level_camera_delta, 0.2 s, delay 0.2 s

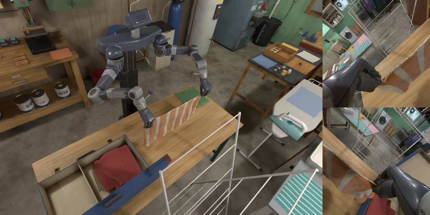R -1 909 685, 0 100 0, 72 0 -69, 0, tips 12 41 124, 22 49 125, 1 51 126, -13 47 122, -28 49 109. L 406 908 1005, 0 100 0, -51 0 86, 0, tips 15 -39 124, 22 -53 126, 5 -49 126, -13 -47 122, -27 -49 109. Base. Camera 1235, 6 73 68, 100 -9 0

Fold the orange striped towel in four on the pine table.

R500500500t509538478i495477489m504487493r500500500l500501500 L500500500500500500500t505462478i497523488m500514492r500499500l500499500 B500500500
